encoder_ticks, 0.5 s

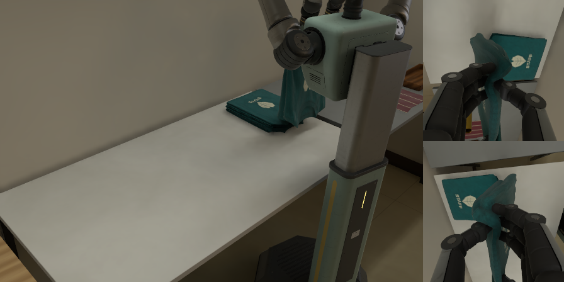R joints 148 53 -123 141 -72 23 -17, 387 -231 408, 19 3 -98, -96 -20 -19, 4, tips 0 -7 142, 23 7 145, 0 14 147, -23 7 145. L joints 132 2 -96 121 -70 26 42, 346 -51 404, 18 4 -98, 96 19 18, 4, tips 0 8 142, 23 -7 145, 0 -14 147, -23 -8 145. Torso joints 844. Base. Camera -1043 1260 1064, 73 -46 -51, -52 -85 2
3731,2646,654,3653,1234,2306,1856,4,0,-7,142,23,7,145,0,14,147,-23,7,145,3550,2070,955,3424,1247,2340,2528,4,0,8,142,23,-7,145,0,-14,147,-23,-8,145,844,0,0,2048

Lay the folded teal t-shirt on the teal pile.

3739,2651,658,3665,1232,2310,1865,0,0,4,136,23,3,143,0,3,143,-23,3,143,3554,2070,963,3433,1245,2342,2541,0,0,-4,137,23,-3,143,0,-2,143,-23,-3,143,844,24,-2,2048
